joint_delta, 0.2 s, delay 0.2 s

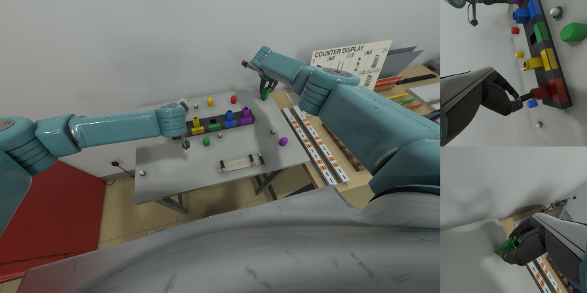R joints 77 21 -80 32 39 -72 89, 664 -387 52, -1 -1 -100, 40 -92 1, 31, tips 15 23 124, 21 70 125, 4 69 125. L joints 80 19 -99 102 15 -80 35, 554 59 117, 50 51 -70, -70 71 1, 2, tips 15 -34 124, 16 -57 125, 7 -45 63. Torso joints 313. Base. Camera 131 -16 551, 48 -12 -87, -25 -97 0

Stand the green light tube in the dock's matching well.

R499499500500499502501488t500505500i500494500m500492500 L475448441467400438512498t501493498i501506498m500500500 B500500500
